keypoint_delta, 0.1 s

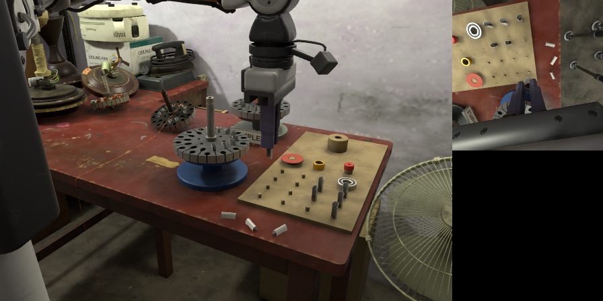R 69 229 561, 0 100 0, -43 0 -90, 10. Base. Camera 354, 0 41 91, 100 1 0

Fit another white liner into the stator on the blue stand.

R448498531496500497503500504 B500500500
